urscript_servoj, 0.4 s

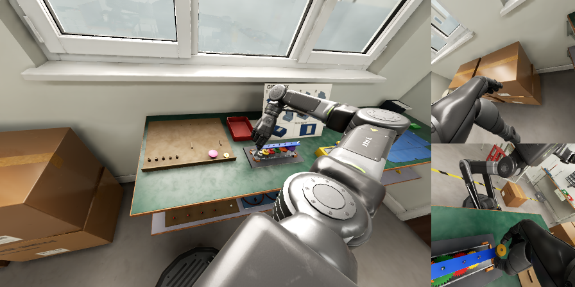R joints 88 100 -92 85 124 -98 -123, 251 -555 96, 0 0 -100, -27 96 0, 17, tips 15 24 124, 16 69 125, 7 44 74, -10 40 66, -21 39 60. L joints 111 66 -84 128 72 -83 63, 451 241 248, 0 0 -100, -100 0 0, 96, tips 15 12 123, 21 -106 124, 4 -106 125, -13 -107 122, -28 -104 102. Torso joints 196. Base. Head -46 41. Camera 121 -62 559, 42 -54 -73, -71 -70 10
servoj([1.5304, 1.7491, -1.6035, 1.4763, 2.1665, -1.7055, -2.1405]) # right
rq_move(209) # right
set_thumb([0.015, 0.024, 0.124]) # right
set_index([0.016, 0.069, 0.125]) # right
set_middle([0.007, 0.044, 0.074]) # right
set_ring([-0.010, 0.040, 0.066]) # right
set_little([-0.021, 0.039, 0.060]) # right
servoj([1.9331, 1.1533, -1.4637, 2.2378, 1.2592, -1.4551, 1.0935]) # left
rq_move(0) # left
set_thumb([0.015, 0.012, 0.123]) # left
set_index([0.021, -0.106, 0.124]) # left
set_middle([0.004, -0.106, 0.125]) # left
set_ring([-0.013, -0.107, 0.122]) # left
set_little([-0.028, -0.104, 0.102]) # left
set_torso([0.196])
set_base([0.000, 0.000, 0.0000])
set_head([-0.7977, 0.7213])

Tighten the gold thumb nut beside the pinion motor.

servoj([1.5274, 1.7514, -1.6053, 1.4706, 2.1820, -1.6942, -2.1165]) # right
rq_move(224) # right
set_thumb([0.015, 0.030, 0.124]) # right
set_index([0.016, 0.064, 0.125]) # right
set_middle([0.006, 0.044, 0.074]) # right
set_base([0.000, 0.000, -0.0002])
